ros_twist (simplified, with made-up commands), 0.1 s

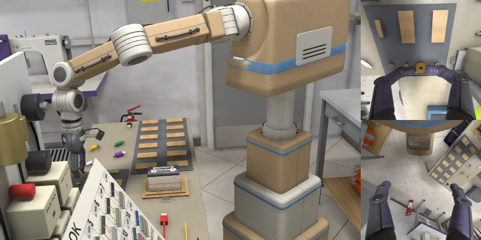R 283 30 528, 0 0 -100, 0 100 0, 126, tips 0 -74 146, 0 74 147. L 166 734 71, 0 0 -100, -83 56 0, 18, tips 0 18 130, 0 -17 131. Base. Camera -804 1058 623, 75 -55 -38, -61 -79 -6

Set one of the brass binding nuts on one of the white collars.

right_twist: {linear: {x: 0.000, y: 0.000, z: 0.000}, angular: {x: 0.00, y: 0.00, z: 0.00}}
right_gripper: {position: 0.126}
right_thumb: {thumb_x: 0.000, thumb_y: 0.000, thumb_z: 0.000}
right_index: {index_x: 0.000, index_y: 0.000, index_z: 0.000}
left_twist: {linear: {x: -0.114, y: -0.128, z: 0.139}, angular: {x: -0.05, y: -0.05, z: 0.90}}
left_gripper: {position: 0.003}
left_thumb: {thumb_x: 0.000, thumb_y: 0.000, thumb_z: 0.000}
left_index: {index_x: 0.000, index_y: 0.000, index_z: 0.000}
cmd_vel: {linear: {x: 0.000, y: 0.000}, angular: {z: 0.00}}
